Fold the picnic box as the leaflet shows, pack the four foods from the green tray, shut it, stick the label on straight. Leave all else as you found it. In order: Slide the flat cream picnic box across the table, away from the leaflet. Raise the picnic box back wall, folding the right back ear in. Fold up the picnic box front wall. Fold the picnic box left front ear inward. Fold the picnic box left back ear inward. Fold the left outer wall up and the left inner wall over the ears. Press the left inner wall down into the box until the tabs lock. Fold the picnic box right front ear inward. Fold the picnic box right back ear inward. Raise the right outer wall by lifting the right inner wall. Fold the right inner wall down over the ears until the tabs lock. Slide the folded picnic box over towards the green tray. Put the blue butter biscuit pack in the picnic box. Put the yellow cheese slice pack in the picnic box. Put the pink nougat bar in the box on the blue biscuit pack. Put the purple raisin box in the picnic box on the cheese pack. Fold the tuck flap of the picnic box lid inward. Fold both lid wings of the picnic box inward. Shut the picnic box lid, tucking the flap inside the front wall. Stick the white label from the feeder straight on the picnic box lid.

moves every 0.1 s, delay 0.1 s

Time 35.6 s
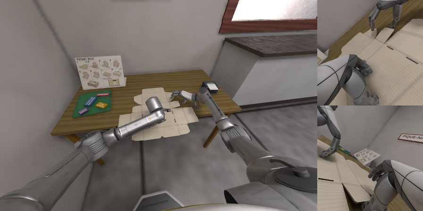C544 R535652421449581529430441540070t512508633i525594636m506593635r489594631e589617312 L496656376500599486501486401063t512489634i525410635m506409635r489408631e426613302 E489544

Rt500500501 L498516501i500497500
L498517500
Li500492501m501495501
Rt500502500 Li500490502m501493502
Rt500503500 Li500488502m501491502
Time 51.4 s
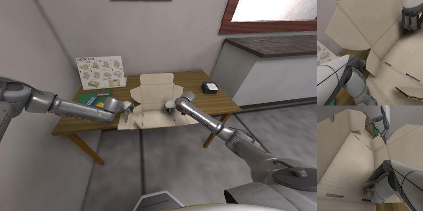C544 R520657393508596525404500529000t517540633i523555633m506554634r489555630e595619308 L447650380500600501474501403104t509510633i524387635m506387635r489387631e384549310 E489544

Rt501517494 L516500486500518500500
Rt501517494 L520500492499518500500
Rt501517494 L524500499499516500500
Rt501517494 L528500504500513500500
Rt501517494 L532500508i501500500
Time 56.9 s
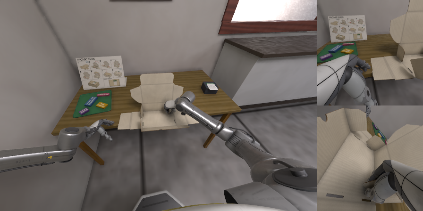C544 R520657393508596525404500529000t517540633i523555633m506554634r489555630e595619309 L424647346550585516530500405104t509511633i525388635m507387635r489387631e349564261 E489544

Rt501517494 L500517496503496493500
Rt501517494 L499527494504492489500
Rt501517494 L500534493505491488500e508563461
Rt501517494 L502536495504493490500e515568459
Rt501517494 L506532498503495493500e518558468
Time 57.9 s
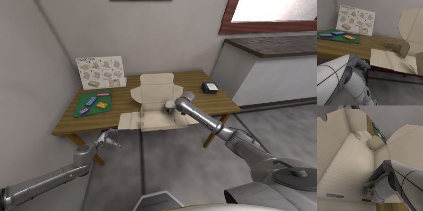C544 R520657393508596525404500529000t517540633i523555633m506554634r489555630e595619309 L431666344564571530543500410104t509511633i525388635m507387635r489387631e357602243 E489544

Rt501517494 L509457504500504505500e486462522
Rt501517494 L510455505500507509500
Rt501517494 L511459506501509512500i501500500
Rt501517494 L513466507502511514500
Rt501517494 L516473507504509515500
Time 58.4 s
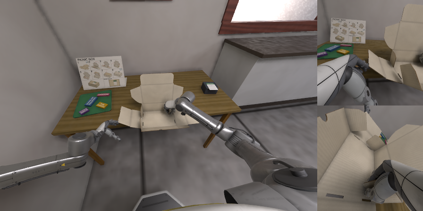C544 R520657393508596525404500529000t517540633i523555633m506554634r489555630e595619309 L436645346556579525532507406104t509511633i524388635m507387635r489387631e352584255 E489544

Rt501517494 L519480505506505515500e506489526
Rt501517494 L522488503508499514500i501499500e512507525
Rt501517494 L525495502510494512500e520525525
Rt501517494 L528500501511490511500i501499500e527537527
Rt501517494 L529502500512489511500e534542528
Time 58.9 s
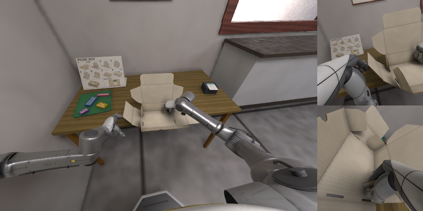C544 R520657393508596525404500529000t517540633i523555633m506554634r489555630e595619309 L445637348534587537528528408104t509511633i525387635m507387635r489387631e356582269 E489544

Rt501517494 L530503501513489512500e540544527
Rt501517494 L531503502513490512500i501500500e544542526
Rt501517494 L531504502513491512500e547538525
Rt501517494 L531505502513492512500e548533522
Rt501517494 L531504503511493511500e546528519
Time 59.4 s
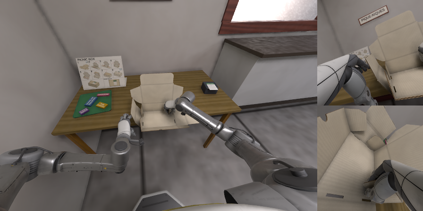C544 R520657393508596525404500529000t517540633i523555633m506554634r489555630e595619309 L458638349509580559535553423104t509511633i525388635m507387635r489387631e377604283 E489544

Rt501517494 L531504504509495509500e542524514
Rt501517494 L526502508506499506500e530519506
Rt501517494 L518498513504504504500e512507502
Rt501517494 L510495519502509502500
Rt501517494 L504494524499513500500t500499500i501498499
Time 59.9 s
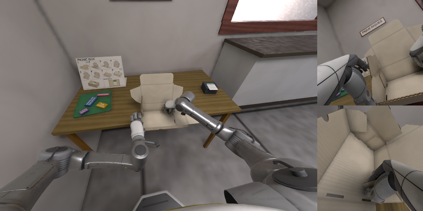C544 R520657393508596525404500529000t517540633i523555633m506554634r489555630e594619309 L471638354496570571529569434104t509511633i525389635m507387635r489387631e395615289 E489544

Rt501517494 L502495527497514499500i501498499
Rt501517494 L504498526496513499500e484475510
Rt501517494 L506501522494512500500i501496499e488475512
Rt501517494 L508504517489512502500t500497501i501495498
Rt501517494 L508505512485511504500t501495502
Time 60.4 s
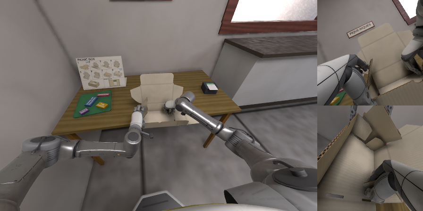C544 R520657393508596525404500529000t517540633i523555633m506554634r489555630e595619309 L474637367512576564512563423104t508513632i524388635m507387635r489387631e388602294 E489544

Rt501517494 L508505510483509505500i502497499
Rt501517494 L508506509483508507500t501493502i502497499e502472519
Rt501517494 L509507507483507508500t501493502e507470522
Rt501517494 L511508506482505510500t501493502
Rt501517494 L514508505483504512500i501500500
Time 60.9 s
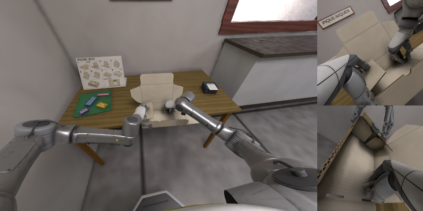C544 R520657393508596525404500529000t517540633i523555633m506554634r489555630e595619309 L478641370510593536493537407104t509512632i525386634m507387635r489387631e387588303 E489544

Rt501517494 L514509504483505513500m500501500
Rt501517494 L510510502483505513500t501495501i499500500
Rt501517494 L505511500484505512500i499500500m500503501
Rt501517494 L500513498485506512500i499500500e518478515
Rt501517494 L495514497486505511500e515481512
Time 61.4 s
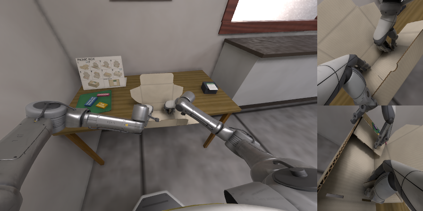C544 R520657393508596525404500529000t517540633i523555633m506554634r489555630e595619309 L482646369490599508479506402103t509506634i525387635m506387635r489384631e398575314 E489544

Rt501517494 L493512496489503508500m500499500
Rt501517494 L493509497493502505500r500504501
Rt501517494 Lt500500499r499505501
Rt501517494
Rt501517494 Lr499505502
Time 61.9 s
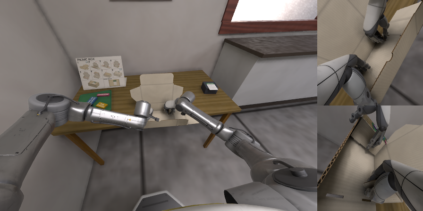C544 R520657393508596525404500529000t517540633i523555633m506554634r489555630e595619309 L479650367479598496474491404102t509505633i525387635m506387636r489385630e402570317 E489544

Rt501517494 Lt500499501r499505502
Rt501517494 Lt500499501r499505502
Rt501517494 Lr499505501
Rt501517494 L500501500499500500500t500499500
Rt501517494 L499501499499502501500r498505501
Rt501517494 L497501499499504501500
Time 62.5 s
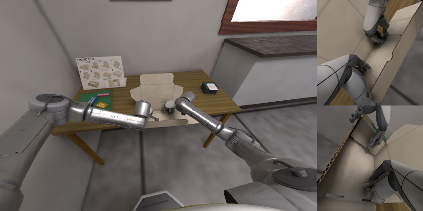C544 R520657393508596525404500529000t517540633i523555633m506554634r489555630e595619309 L479650367479598496474491404103t509506633i525387635m506387636r489386631e402570317 E489544

Rt501517494 L494501497499509502500
Rt501517494 L492501495498514503500
Rt501517494 L490501496499517503500t500502500
Rt501517494 L489501498500518502500t499504500e487488496
Rt501517494 L489501500500518502500
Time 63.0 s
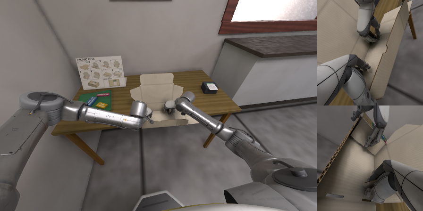C544 R520657393508596525404500529000t517540633i523555633m506554634r489555630e595619308 L475650365475597500455488411103t509506633i525387635m506387636r488387631e397566316 E489544

Rt501517494 L489501503501518502500t500498501i500501501m500501500r500504501
Rt501517494 L488501507503517501500t501495501i500505501m500505500r501505500
Rt501517494 L489501510504517500500r501500500
Rt501517494 L490501512505516500500m500500499r499500500
Rt501517494 L491502513506515500500t500494501i500504501m500501500r499501500
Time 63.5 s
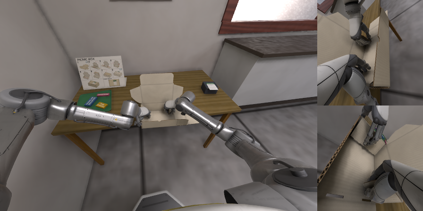C544 R520657393508596525404500529000t517540633i523555633m506554634r489555630e595619309 L470649368474596513428490431097t509505634i525392636m506391636r490389631e390561313 E489544

Rt501517494 L492502513506515500500t500494501r499501500
Rt501517494 L493502513506515500500t500495501r500502500
Rt501517494 L493501514506514500500t499497500i500502500
Rt501517494 L494501513506514500500t499499500r500502500
Rt501517494 L496501513507513500500t499499500i499503500m500501500
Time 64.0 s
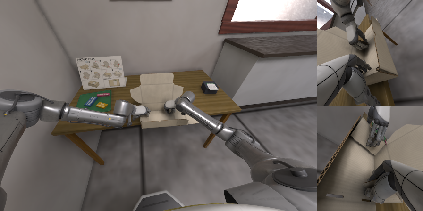C544 R520657393508596525404500529000t517540633i523555633m506554634r489555630e595619309 L466650375480594529413496451090t510499635i525394636m507391635r489390631e386561310 E489544

Rt501517494 L497502512506512500500t499499500m500501500r500502500
Rt501517494 L498501510505511501500t499499500m500501500
Rt501517494 L500501509505509501500t499499499i500503500m500501500r500502500
Rt501517494 L501501509505508501500t499499499m500501500
Rt501517494 L501502508505507501500t499499500i500503501m500502500r500502500
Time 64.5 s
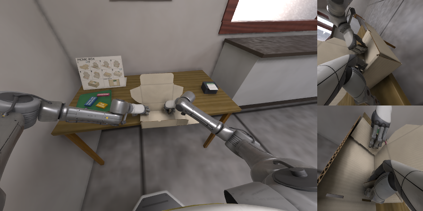C544 R520657393508596525404500529000t517540633i523555633m506554634r489555630e595619309 L465650381488589544404500474087t511497635i525396636m507393635r489392631e385562309 E489544

Rt501517494 L502502507504506501500t499498500i500505500m500503500
Rt501517494 L503502507504506501500t499497500r500502500
Rt501517494 L503501506504505501500t499498500
Rt501517494 L502501505503503501500t499498500i499504501m500502500r500502500
Rt501517494 L503501504503503501500t499498500m500502500
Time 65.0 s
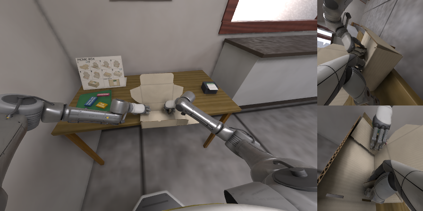C544 R520657393508596525404500529000t517540633i523555633m506554634r489555630e595619309 L466650385492585552401501485081t511494635i525399635m506396635r489395631e385565309 E489544

Rt501517494 L503501504503503501500t499498499i500503500r500502500
Rt501517494 L502502505503502500500t499499500
Rt501517494 L502502504503502500500t499498500i500503500m500502500r500502500
Rt501517494 L503502503503502501500t499497500i500504500m500503500r500502500
Rt501517494 L503501503503501501500t499498499
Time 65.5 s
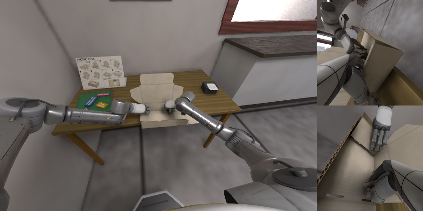C544 R520657393508596525404500529000t517540633i523555633m506554634r489555630e595619308 L467650387495582557400501490076t511492635i525401636m506398635r489398631e386568309 E489544

Rt501517494 L502502503504500500500t499498499i500503500m500502500r500502500
Rt501517494 L502502503504500500500t499497499i500504500m500503500
Rt501517494 L502502503503500501500t500496500i500506500m500504500r500502500
Rt501517494 L502503503503500501500t500496500i500506500m500504500
Rt501517494 L502503502503500500500t500496500i500507500m500504500r500502500
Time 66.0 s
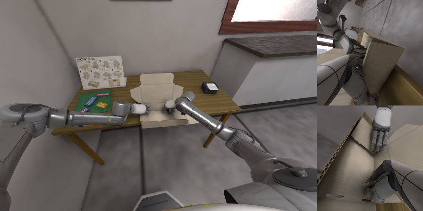C544 R520657393508596525404500529000t517540633i523555633m506554634r489555630e595619309 L468651389495578562400500491068t512488634i525405635m506403635r489400631e386573308 E489544

Rt501517494 L502502502503500500500t500496500i500506500m500504500
Rt501517494 L501502501503500501500t500496500i500506500m500504500r500502500
Rt501517494 L500502501503500501500t500496500i500506500m500504500
Rt501517494 Lt500496500i500506500m500504500r500502500
Rt501517494 L499501501502500500500t500496499i500506499m500504499
